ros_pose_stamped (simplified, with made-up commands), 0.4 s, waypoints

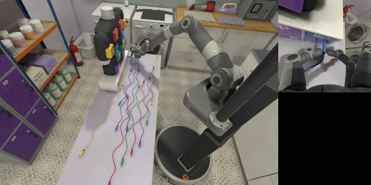R 890 50 45, 66 22 -72, 67 -61 42, 14, tips 0 -20 158, 30 119 162, 0 17 161, -30 119 162. Base. Camera -99 689 887, 51 -39 -76, -58 -82 3
pose: {position: {x: 0.8897, y: 0.0501, z: 0.0445}, orientation: {x: 0.819, y: 0.436, z: 0.367, w: 0.062}}
gripper: {position: 0.0135}
thumb: {thumb_x: 0.0000, thumb_y: -0.0197, thumb_z: 0.1583}
index: {index_x: 0.0303, index_y: 0.1192, index_z: 0.1617}
middle: {middle_x: 0.0000, middle_y: 0.0171, middle_z: 0.1606}
ring: {ring_x: -0.0303, ring_y: 0.1194, ring_z: 0.1617}
base: {forward: 0.0000, left: 0.0000, turn_left: 0.000}

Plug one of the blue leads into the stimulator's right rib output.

pose: {position: {x: 0.8879, y: 0.0441, z: 0.0385}, orientation: {x: 0.821, y: 0.426, z: 0.374, w: 0.063}}
gripper: {position: 0.0131}
thumb: {thumb_x: 0.0000, thumb_y: -0.0195, thumb_z: 0.1586}
index: {index_x: 0.0303, index_y: 0.1237, index_z: 0.1576}
middle: {middle_x: 0.0000, middle_y: 0.0171, middle_z: 0.1597}
ring: {ring_x: -0.0303, ring_y: 0.1249, ring_z: 0.1566}
base: {forward: -0.0014, left: 0.0000, turn_left: 0.000}
